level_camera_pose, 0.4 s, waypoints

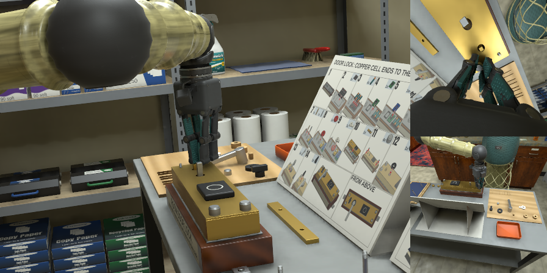R -27 276 1128, 1 100 0, -80 1 60, 13. Camera 381, -2 21 98, 100 8 0
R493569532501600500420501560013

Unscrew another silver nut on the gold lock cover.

R493569532500600500449500586028
